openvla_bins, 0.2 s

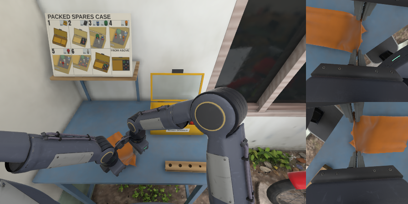R -87 251 653, -13 77 63, -72 -51 48, 3. L -159 300 600, 6 64 77, 72 50 -48, 5. Base. Head 0 41. Camera 697, 0 -75 -66

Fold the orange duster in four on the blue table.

130 136 132 129 127 127 10 130 136 132 129 127 126 9 128 128 128 128 128
